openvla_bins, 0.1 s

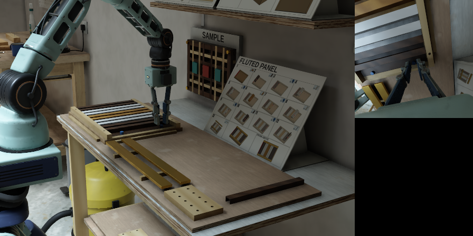R -56 1 1708, 0 96 28, 87 -14 47, 21. Base. Camera 1418, 0 -96 -29

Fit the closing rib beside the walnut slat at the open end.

135 125 114 128 130 128 38 128 128 128
